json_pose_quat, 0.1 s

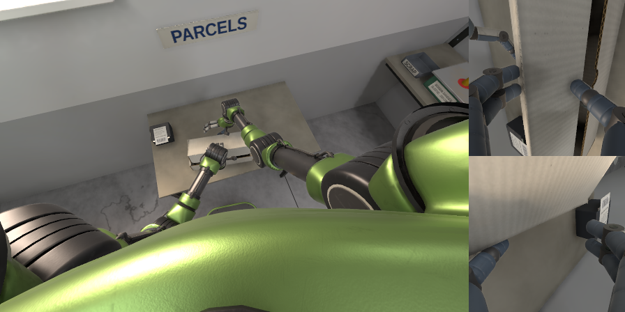R 602 14 921, 2 72 -69, 2 69 72, 88, tips 0 -53 146, 12 52 147, -12 52 147. L 454 -8 945, 65 -11 -75, -74 12 -66, 56, tips 0 36 145, 12 -37 147, -12 -36 147. Base. Head -12 69. Camera 89 -11 1814, 35 -7 -93, -20 -98 0
{"right": {"position": [0.602, 0.014, 0.921], "rotation": [0.003, 0.013, 0.920, 0.391], "gripper": 0.088, "thumb": [0.000, -0.053, 0.146], "index": [0.012, 0.052, 0.147], "middle": [-0.012, 0.052, 0.147]}, "left": {"position": [0.454, -0.008, 0.945], "rotation": [0.229, -0.605, 0.713, -0.270], "gripper": 0.056, "thumb": [0.000, 0.036, 0.145], "index": [0.012, -0.037, 0.147], "middle": [-0.012, -0.036, 0.147]}, "base": [0.000, 0.000, 0.000], "head": [-0.201, 1.200]}

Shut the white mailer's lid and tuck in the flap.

{"right": {"position": [0.600, 0.015, 0.921], "rotation": [0.001, 0.018, 0.920, 0.391], "gripper": 0.087, "thumb": [0.000, -0.054, 0.146], "index": [0.012, 0.051, 0.147]}, "left": {"position": [0.445, -0.009, 0.931], "rotation": [0.219, -0.609, 0.718, -0.256], "gripper": 0.053, "thumb": [0.000, 0.035, 0.146], "index": [0.012, -0.036, 0.147]}}
